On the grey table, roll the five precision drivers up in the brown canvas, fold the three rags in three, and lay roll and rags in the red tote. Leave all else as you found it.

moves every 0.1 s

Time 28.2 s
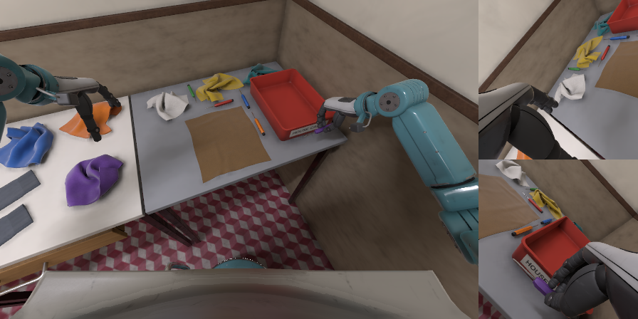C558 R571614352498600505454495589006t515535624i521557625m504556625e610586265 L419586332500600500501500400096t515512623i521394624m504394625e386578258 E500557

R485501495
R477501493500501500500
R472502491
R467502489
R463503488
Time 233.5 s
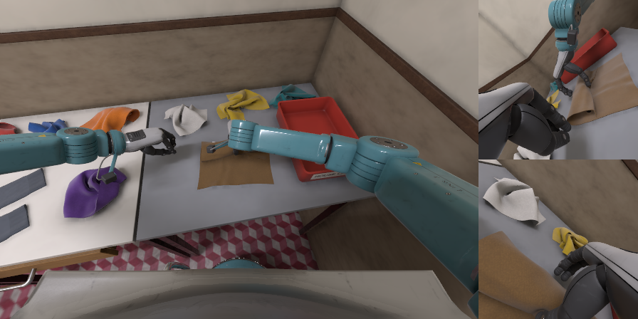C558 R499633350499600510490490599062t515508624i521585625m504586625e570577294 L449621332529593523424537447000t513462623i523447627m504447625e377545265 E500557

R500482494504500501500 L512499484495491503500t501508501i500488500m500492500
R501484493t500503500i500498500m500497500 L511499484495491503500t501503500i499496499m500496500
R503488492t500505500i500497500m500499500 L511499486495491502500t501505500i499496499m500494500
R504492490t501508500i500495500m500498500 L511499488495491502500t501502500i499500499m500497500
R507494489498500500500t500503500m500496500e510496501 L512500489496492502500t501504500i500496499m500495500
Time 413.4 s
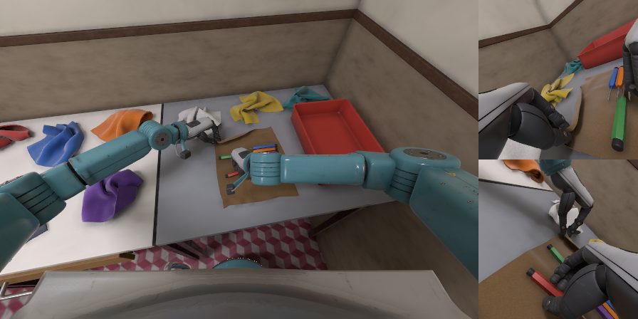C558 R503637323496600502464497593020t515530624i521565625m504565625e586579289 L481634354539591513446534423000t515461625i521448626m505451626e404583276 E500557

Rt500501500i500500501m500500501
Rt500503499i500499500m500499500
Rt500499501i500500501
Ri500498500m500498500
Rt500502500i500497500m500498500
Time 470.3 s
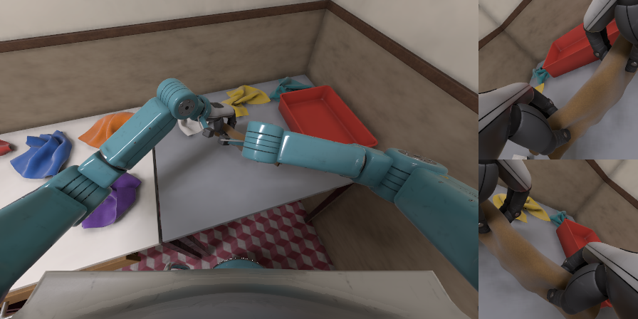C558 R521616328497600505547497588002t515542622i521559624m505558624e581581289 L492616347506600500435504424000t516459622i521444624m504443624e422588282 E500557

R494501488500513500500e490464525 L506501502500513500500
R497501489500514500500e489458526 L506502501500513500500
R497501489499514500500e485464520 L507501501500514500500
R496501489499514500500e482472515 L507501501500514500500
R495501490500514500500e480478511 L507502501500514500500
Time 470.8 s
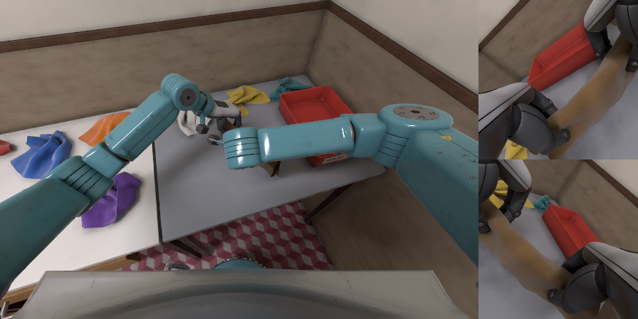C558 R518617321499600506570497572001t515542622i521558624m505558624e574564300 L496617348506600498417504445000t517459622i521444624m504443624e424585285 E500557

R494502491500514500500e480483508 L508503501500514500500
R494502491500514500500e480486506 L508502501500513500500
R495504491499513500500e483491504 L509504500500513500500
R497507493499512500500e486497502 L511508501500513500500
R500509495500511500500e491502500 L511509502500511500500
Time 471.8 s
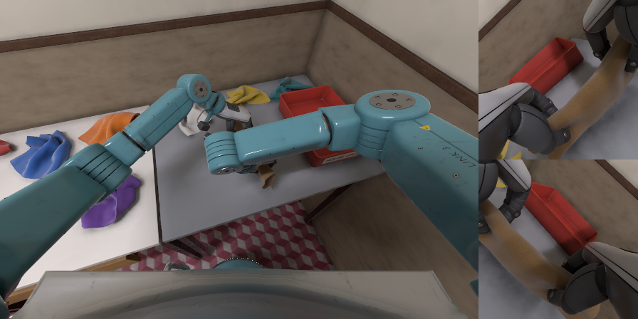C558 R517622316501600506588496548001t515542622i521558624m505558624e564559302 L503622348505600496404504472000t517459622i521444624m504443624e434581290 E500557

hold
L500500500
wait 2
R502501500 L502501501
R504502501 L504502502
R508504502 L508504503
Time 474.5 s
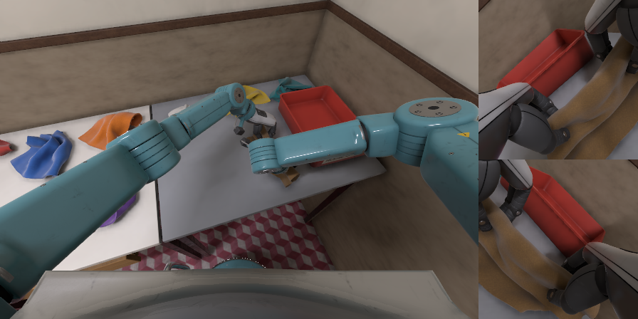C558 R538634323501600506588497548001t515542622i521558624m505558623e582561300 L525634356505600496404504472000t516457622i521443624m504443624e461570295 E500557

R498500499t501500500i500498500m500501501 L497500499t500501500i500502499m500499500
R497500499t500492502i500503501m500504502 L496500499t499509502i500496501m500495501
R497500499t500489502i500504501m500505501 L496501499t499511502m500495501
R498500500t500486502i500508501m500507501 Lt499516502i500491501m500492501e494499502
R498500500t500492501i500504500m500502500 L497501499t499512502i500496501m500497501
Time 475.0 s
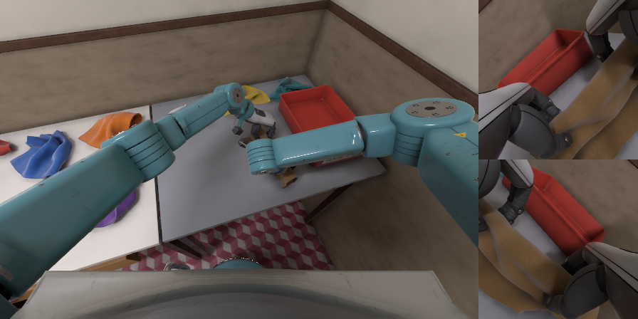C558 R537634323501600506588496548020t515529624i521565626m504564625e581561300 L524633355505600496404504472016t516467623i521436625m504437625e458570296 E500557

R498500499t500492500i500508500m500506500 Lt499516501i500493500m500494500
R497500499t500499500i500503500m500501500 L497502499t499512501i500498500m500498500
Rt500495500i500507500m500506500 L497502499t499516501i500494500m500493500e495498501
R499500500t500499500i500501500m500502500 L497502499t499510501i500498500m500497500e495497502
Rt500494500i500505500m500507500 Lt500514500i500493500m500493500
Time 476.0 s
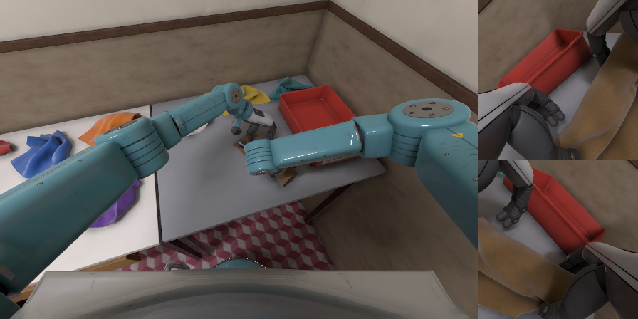C558 R536635322501600506588496548040t515520625i521574626m504574625e580561300 L523633355505600496404503472047t515487624i521426626m504426625e456569297 E500557

Rt500497500i500502500m500503500 Lt500502501
Lt500501501
hold
Rt500498500i500502500m500501500 Lt500503500i500497500m500497500
R500499500t500497500i500503500m500502500
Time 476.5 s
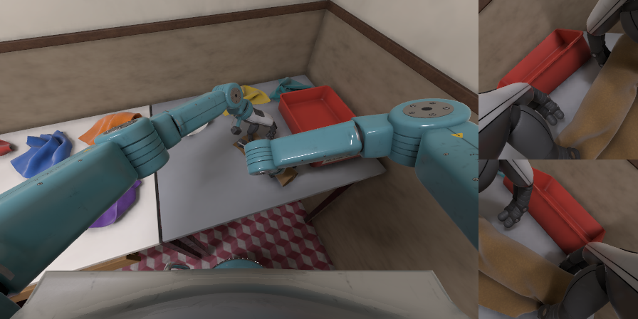C558 R536635322501600506588496548046t515516625i521577626m504577625e580561300 L523633355504600496404503472050t515487624i521422626m504422625e456569297 E500557

Rt500498500i500502500 L499502499t500504500i500496500m500497500
R499498501t500495500i500505500m500505500 L499500499t500506500i500496500m500497500
R499496501t500498500i500502500m500502500 L499499500m500497500e496497503
R500494500t501494500i500506500m500505500 L500496500t500507500i500496500m500496500e495494504
R500492500 L500492500t500506500e494494504
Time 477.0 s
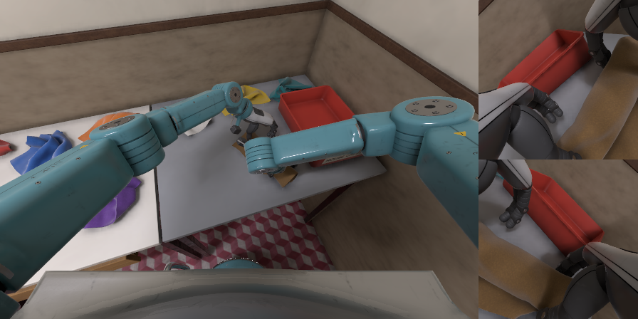C558 R536633322501600506588497548054t515512625i521582626m504582625e580560300 L522632355504600496404503472060t515493624i521417626m504418625e454568298 E500557

R500488500 L500488499t500501500
R499484500 L499484499t500497500
R498481499 L497480499
R497479499 L497478499
R496479499e499487504 L496479499
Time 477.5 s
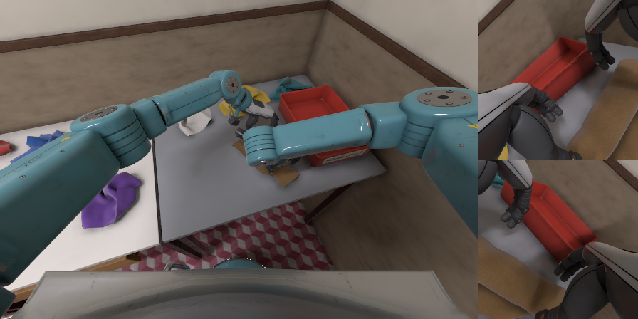C558 R535623322501600506588496548061t515509625i521585626m504584625e581557301 L521622354505600496404504472062t515492624i521415626m504416625e448564300 E500557

R495482499e496484505 L496482498t500499500
R496490499e496489503 L496490499
L498496500
hold
hold
R498498501500497499500t500501500i500499500 L495499500500498499500t500499500
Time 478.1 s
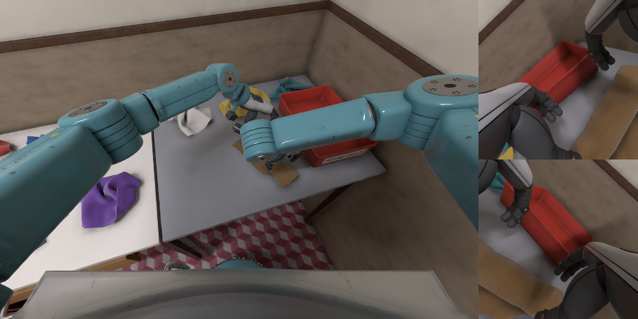C558 R534619322501600506588496548061t515509625i521585626m504584625e580553302 L520618354505600496404504472061t515492624i521415626m504416625e445563301 E500557

R496496502501494499500i500498500m500499500e496491503 L488497498500495498500
R494495504502492498500t500505500e494488504 L481496497501492498500t500495500i500503500m500502500
R492494505502490497500t500502500m500498500 L478495496501491497500t500498500i500502500
R491493506502487497500t500503500i500499500 L475494495501490497500t500496500i500502500e461497495
R490492506503486497500t500507499i500495499m500496499 L472493495501488497500t500492500i500505500m500503500
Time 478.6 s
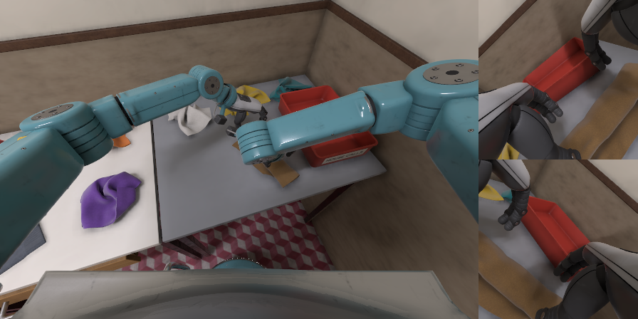C558 R531616324503599509578491562056t516512625i521583626m504583625e577547304 L511616352509600499409508459056t515488624i521417626m504417625e429563299 E500557

R489493507503485497500t500501500i500499500m500499500 L471493495502488496500t500498500i500501500m500501500
R489493508503485497500t500505500i500496500m500497500 L472495494502488496500t500494500i500505500m500503500
R489494508503485497500t499498500i500499500m500499500 L473496494502488497500t500503500i500500499m500501500
R489495508503485498500t499500500i500498500m500498500 L474496494501488497500t500501500i500501500
R489497508502486498500 L475496493501488497500m500501500
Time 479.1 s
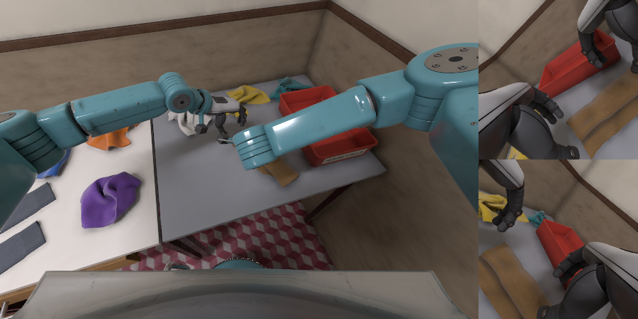C558 R525613328505599516558484580050t515515624i521579625m504580625e575543304 L496613350515599505422515440050t515485624i521421625m504420625e410562293 E500557

R489498508502486498500t500501500i500498500m500498500e498490501 L476498492502488497500
R489497509503485499500t500504500i500497500m500499500e499488501 L477499492502488498500t500496500i500503500m500502500
R488497509503485499500t500502500i500498500m500498500 L477499492502488498500t500498500i500502500m500502500
R489498509503485499500t500503500i500498500 L477499493502487498500t500497500i500502500e481504483
R488498510503485499500t501507499i500495499m500497499 L477499493502487498500t500492499i500505499m500504499
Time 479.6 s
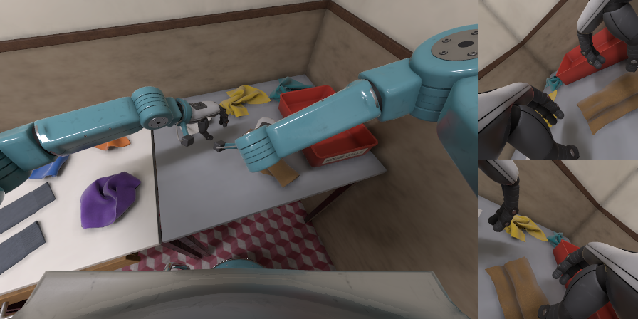C558 R518611333503598522534478592045t515517624i521577625m504577625e574538305 L484612346517598513438521424046t515483624i521423625m504422625e398565283 E500557

R488498510503485500500t500501500i500499500m499500500 L478499492502488498500t500498500i500502500m500501500
R488498511503486500500t500505500i500496500m500498500 L479500492502488498500t500494499i500505499m500503499
R489498511503486500500t500498501i500501501 L479500493503488499500t500502500i500500501m500501500
R488498511503485500500t500502500i500498500m500499500 L479500493503488499500t500501500i500501500m500502500
R488499511503485500500t500499500i500501500m500498500 L480499493503487499500t500499500i500501500m500500501
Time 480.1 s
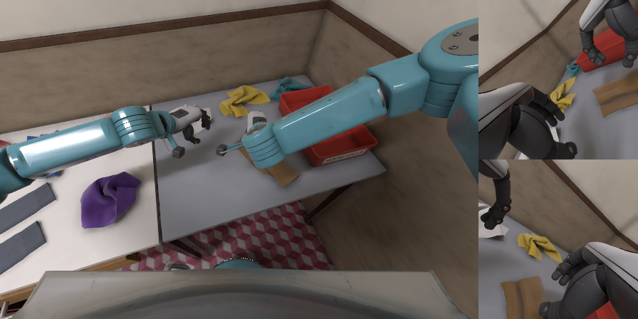C558 R513611338498596527511474596039t515521625i521574626m504575625e576536304 L473611342517596521455526414038t515478624i521427625m504425625e390569274 E500557

R488499512503485500500t500501500i500498500e504494499 L481499493503487499500t500500501m500501501
R487499513503485500500t500502500i500498500m500499500e504494499 L481500493503488499500t500498500i500502500m500501500
R487499513503485501500t500507499i500495499m500499500e504497499 L481501493503488499500t500494499i500505499m500503499
R488500512503486501500t500501500i500499500m500500501e503499500 L483501494502488499500t500499499i500499500m500501499
R490500511502487501500t500504499i500497499m500498500 L486500495502490500500t500495500i500502500m500502500
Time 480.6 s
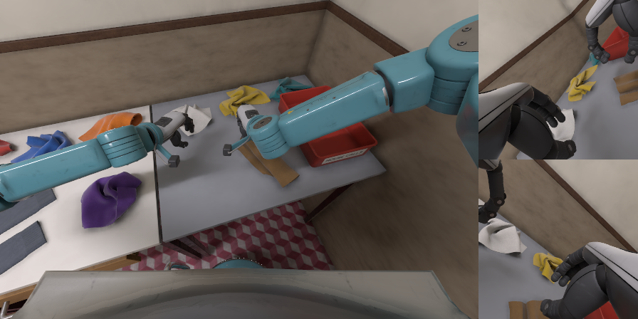C558 R505610346489595530482468593031t515525624i521570625m504574625e577535304 L462611339513594530479532408031t515475624i521430625m504427625e386571266 E500557

R492500509502490501500t500497500i500501500m500497500 L489500496502492500500t500502501i500499501
R494499506502493501500 L492500497502494500500t500499500i500501500m500501500
R496500503 L495501498501496500500t500503500i500499500m500501500
R499500501500499500500
hold
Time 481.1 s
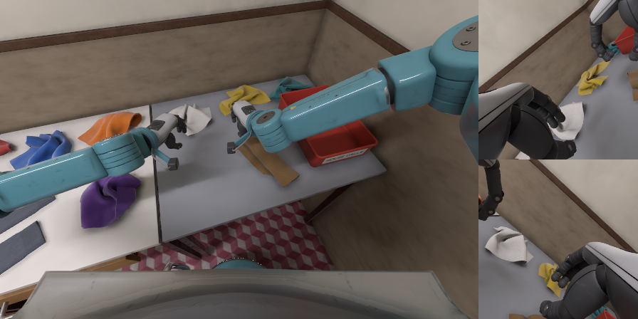C558 R502610348485594531472466590033t515523624i521570625m504571625e578535304 L458611337510594534488535407032t515476624i521430625m504429625e385572263 E500557

R500500500
L500500501
L500500505498497501500
L499500509497494501500
L499501513496491500500e512502514
L497502517496488500500e515503517
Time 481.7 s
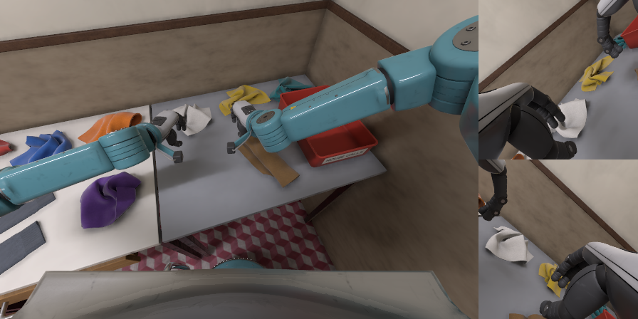C558 R502610348485594531472466590033t515523624i521571625m504571625e578535304 L457611341507595531495531405033t515477624i521429625m504429625e388573267 E500557

L497503520495486501500
L497505522494485501500
L496505523494485500500
L496506523494485499500
L496507523495486499500
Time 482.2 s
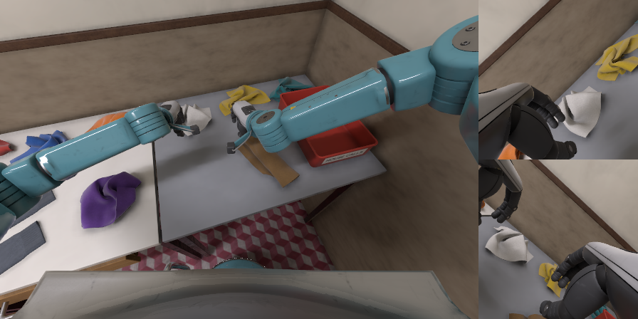C558 R502610348485594531472466590033t515523624i521571625m504571625e578535304 L455614352500598521521521404033t515477624i521429625m504429625e399576277 E500557

L497509522495486499500
L496510522495486499500
L496511523494486499500
L496516524494485498500
L496519525495485497500e528498515
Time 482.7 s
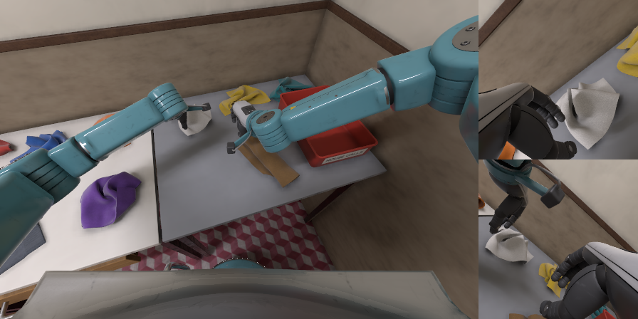C558 R502610348485594531472466590033t515523624i521571625m504571625e578535304 L453619363498599511543511411034t515477624i521429625m504429625e412578286 E500557

L497523521496488497500e525499512
L497525515497491498500
L498526508
L499523503
L500520500
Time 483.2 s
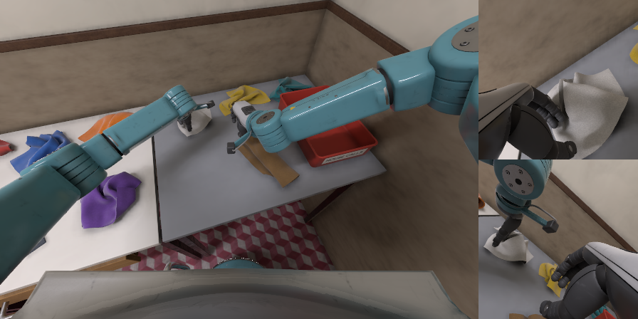C558 R502610348485594531472466590033t515523624i521571625m504571625e578535304 L452633371501600504558503419034t515477624i521429625m504429625e422579289 E500557

L500515500
L501509499
Lt500496500i500502500m500501500
Lt501492499i500505499m500503499
L499502500t501491498i500506499
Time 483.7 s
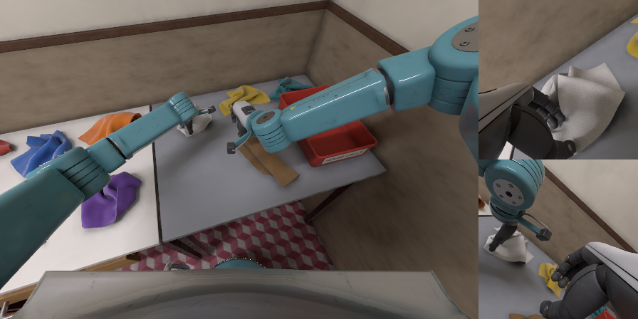C558 R502610349485594531472466590033t515523624i521571625m504571625e578535304 L452637371501600505558504418031t515476624i521430625m504429625e423581288 E500557

Lt501492498i500505499m500503499
Lt500494499i500504500m500503500
hold
Li500502500m500502500
Lt500497500i500503499m500503500
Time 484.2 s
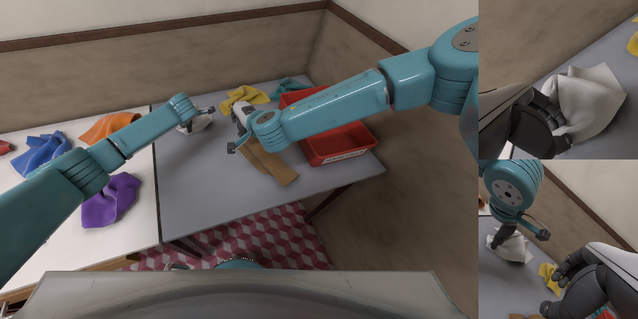C558 R502610349485594531472466590033t515523624i521571625m504571625e578535304 L452637371501600505558504418015t516465622i521437624m504434624e423581288 E500557

Lm500503500
Lt500497500i500503500
Lm500502500
Lt500497500i500503500m500502500
Li500503499m500503499
Lt500496499i500504499m500503500
hold
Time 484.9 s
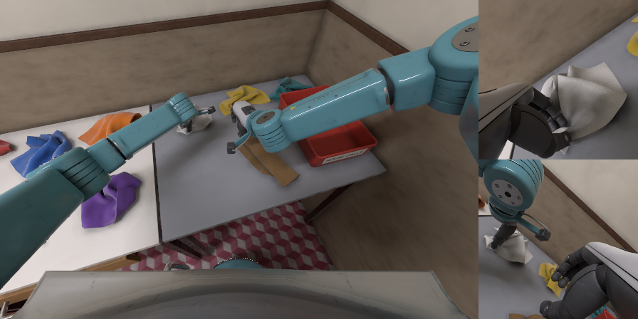C558 R502610349485594531472466590033t515523624i521571625m504571625e578535304 L452637371500600505558504418008t516462622i521440624m504439624e423581288 E500557

Lm500502500
Li500503500
Lt500498500m500502500
hold
Lt500498500i500501500m500502500
Lt500497499i499502499
Lm500502499
Li500503499
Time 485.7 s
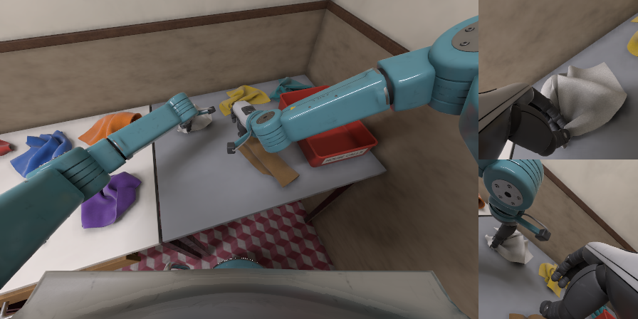C558 R502610349485594531472466590033t515523624i521571625m504571625e578535304 L452637371500600505558504418001t516459622i521444624m504442624e423581288 E500557

Lm500502500
hold
hold
L500496498
L501493495
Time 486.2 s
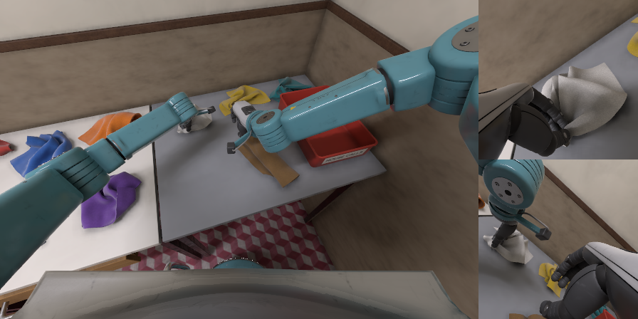C558 R502610348485594531472466590033t515523624i521571625m504571625e578535304 L452636370500600505558504418000t516459622i521444624m504443624e423581288 E500557

L501491494
L500490494
L500490494
L501491494
L501494497
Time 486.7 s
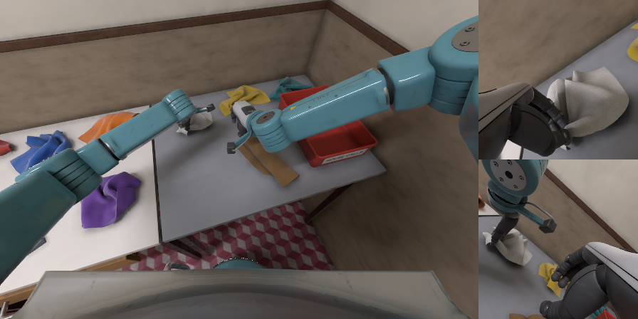C558 R502610349485594531472466590033t515523624i521571625m504571625e578535304 L452631367500600505558504418000t516459622i521444624m504443624e420581287 E500557

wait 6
Lt500497500
hold
hold
Lt500496499i499503499m500502499
Li499504499
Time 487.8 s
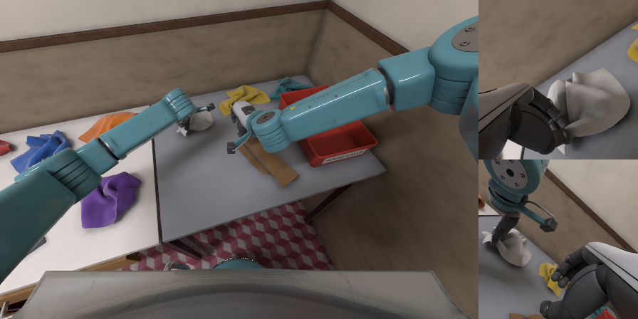C558 R502610349485594531472466590033t515523624i521571625m504571625e578535304 L452631367500600505558504418000t515458622i521444624m504444624e420580287 E500557

hold
hold
hold
L498499494
L496497487501501500500
L494495480502503501500e479501489
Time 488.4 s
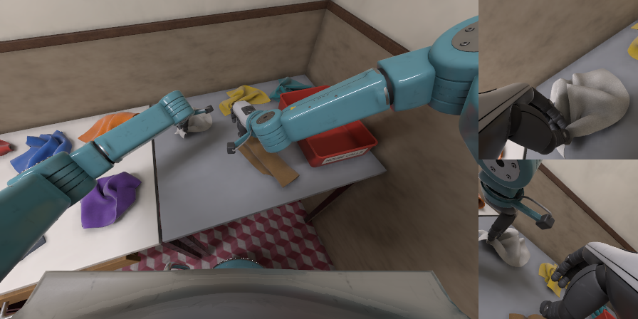C558 R502610348485594531472466590033t515523624i521571625m504571625e578535304 L451630363500600506557505418000t515458622i521444624m504444624e417581285 E500557

L493494475502503501500e476500487
L493493472501503501500
L493494469501504501500
L494495468502504502500
L495496468502503501500
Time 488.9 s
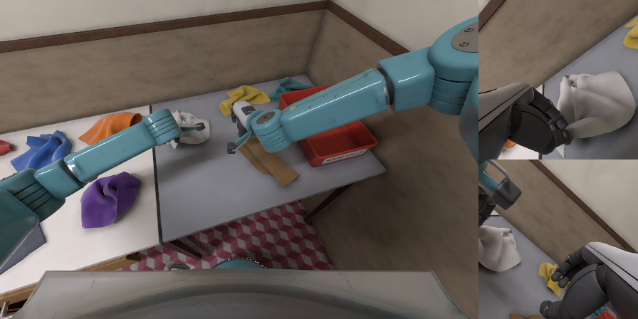C558 R502610349485594531472466590033t515523624i521571625m504571625e578535304 L448627348498599510551510415000t515458622i521444624m504444624e404582277 E500557

L497497468501503501500
L498498468e484499486
L499500468500502501500e486499487
L500501468500502501500e488500486
L501501468500502500500e489501486
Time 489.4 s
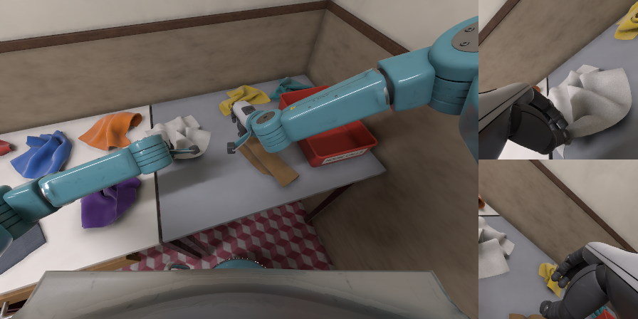C558 R502610349485594531472466590033t515523624i521571625m504571625e578535304 L447626332498599512547512413000t515458622i521444624m504444624e396582268 E500557

L501501468501502500500
L502501468501502501500
L503501467
L503501467500501501500
L503502467500502500500
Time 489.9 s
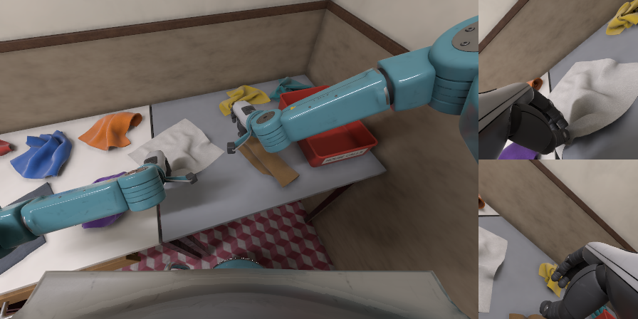C558 R502610349485594531472466590033t515523624i521571625m504571625e578535304 L448626315497599514545514412000t515458622i521444624m504444624e392584261 E500557

L504503467500502500500e496503489
L505503468e499504490
L506503470e502507491
L507503473500501500500e503508491
L506504478e503507493
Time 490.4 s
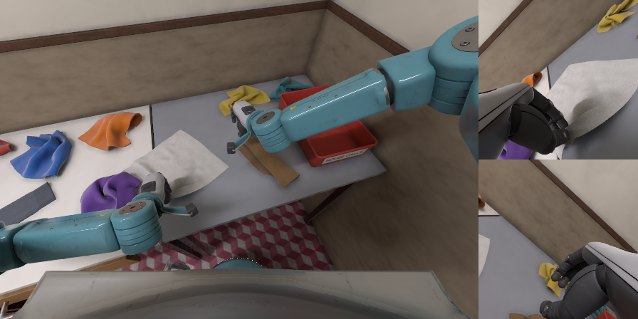C558 R502610348485594531472466590033t515523624i521571625m504571625e578535304 L451628297498599514542514411000t515458622i521444624m504444624e391587255 E500557

L504503484
L502502491
R500500500
L500500500
hold
R499500499500499500500
